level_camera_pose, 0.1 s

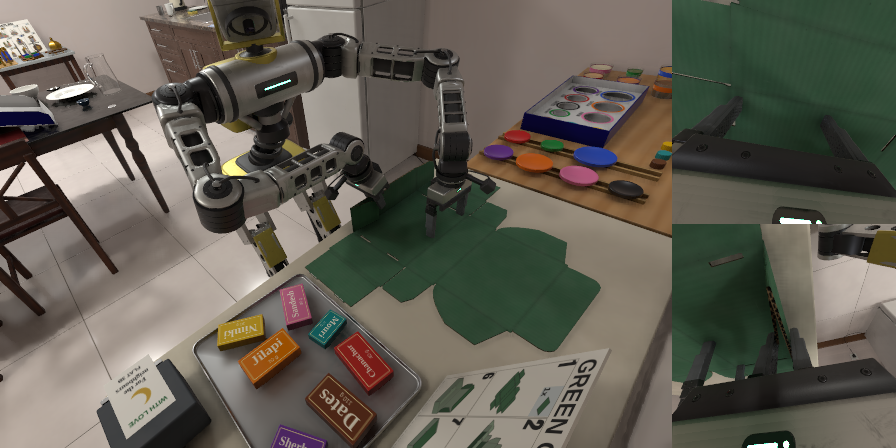R 52 548 736, 32 91 27, -65 0 76, 18. L 221 589 685, 1 100 -1, -77 0 -64, 110. Base. Camera 604, -6 64 77, 99 10 0
R513637434532591527435500576018 L555647421501600499423500436110 B500500500

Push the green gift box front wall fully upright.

R515637436532591527435500576018 L555651422500600500423500436110
